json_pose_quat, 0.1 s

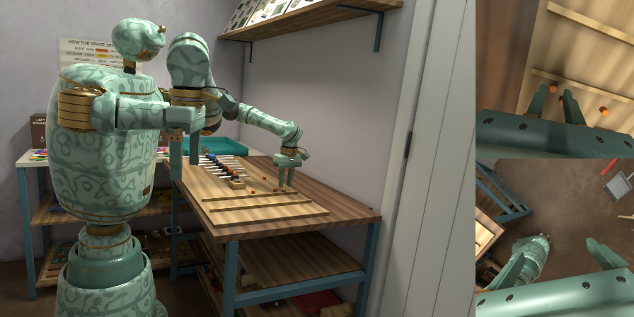R 412 -390 271, 0 0 -100, 0 -100 0, 110. L 628 264 56, -1 0 -100, -81 -58 1, 30. Base. Camera 597 -1003 440, -13 97 -23, 99 14 6
{"right": {"position": [0.412, -0.390, 0.271], "rotation": [0.000, 1.000, 0.000, 0.000], "gripper": 0.110}, "left": {"position": [0.628, 0.264, 0.056], "rotation": [0.003, 0.889, -0.459, -0.005], "gripper": 0.030}, "base": [0.000, 0.000, 0.000]}

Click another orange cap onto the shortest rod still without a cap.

{"left": {"position": [0.626, 0.268, 0.040]}}
